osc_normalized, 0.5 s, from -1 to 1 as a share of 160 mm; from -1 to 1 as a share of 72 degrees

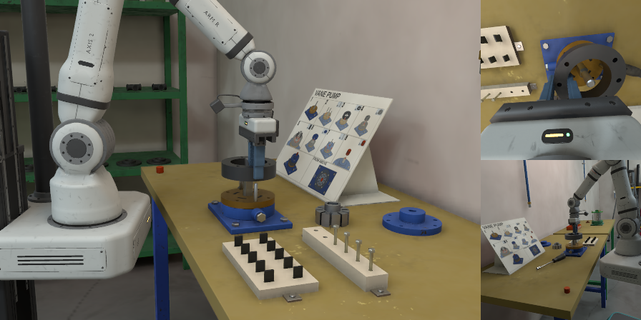R 424 10 121, -1 1 -100, -26 96 1, 23. Base. Camera 352 -1056 368, 3 98 -20, 100 -3 0

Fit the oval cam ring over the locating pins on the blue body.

[-0.007, 0.004, -0.093, 0.005, 0.002, 0.012, 0.97, 0.000, 0.000, 0.000]
